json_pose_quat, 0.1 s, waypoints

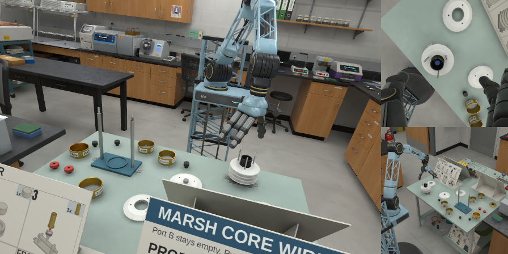R 689 220 221, 4 0 -100, 78 -63 3, 151, tips 0 -89 176, 30 121 160, 0 86 178, -30 123 158. Base. Camera 1526 152 619, -89 -17 -43, -24 96 11
{"arm": {"position": [0.689, 0.220, 0.221], "rotation": [0.007, 0.902, 0.431, 0.018], "gripper": 0.151, "thumb": [0.000, -0.089, 0.176], "index": [0.030, 0.121, 0.160], "middle": [0.000, 0.086, 0.178], "ring": [-0.030, 0.123, 0.158]}, "base": [0.000, 0.000, 0.000]}

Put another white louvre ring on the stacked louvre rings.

{"arm": {"position": [0.745, 0.144, 0.197], "rotation": [0.044, 0.868, 0.479, 0.125], "gripper": 0.122, "thumb": [0.000, -0.074, 0.176], "index": [0.030, 0.125, 0.156], "middle": [0.000, 0.069, 0.178], "ring": [-0.030, 0.125, 0.157]}}
